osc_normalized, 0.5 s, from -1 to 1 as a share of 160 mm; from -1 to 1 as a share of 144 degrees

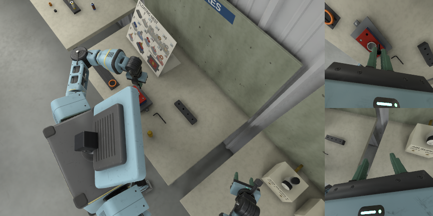R 530 -415 276, 52 39 -76, 59 -81 0, 58. L 385 320 166, 0 -1 -100, 67 -74 1, 12. Base. Camera 210 -311 1390, 16 33 -93, 85 -53 -4

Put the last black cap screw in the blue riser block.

[0.000, 0.000, 0.000, 0.000, 0.000, 0.000, -0.05, -0.131, 0.231, -0.156, 0.000, 0.002, 0.053, 0.88, 0.000, 0.000, 0.000]
